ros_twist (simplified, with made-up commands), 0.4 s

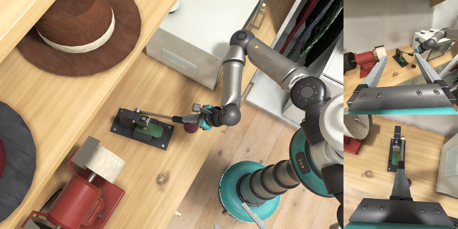R 370 -276 251, 51 -34 -79, -55 -83 0, 0. L 360 99 523, 33 -89 -31, -92 -38 10, 80. Camera 524 79 1397, -9 -32 -94, -97 24 1

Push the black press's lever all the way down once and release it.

right_twist: {linear: {x: 0.099, y: -0.067, z: 0.161}, angular: {x: 0.06, y: 0.09, z: 0.00}}
right_gripper: {position: 0.000}
left_twist: {linear: {x: 0.000, y: 0.000, z: 0.000}, angular: {x: 0.00, y: 0.00, z: 0.00}}
left_gripper: {position: 0.080}
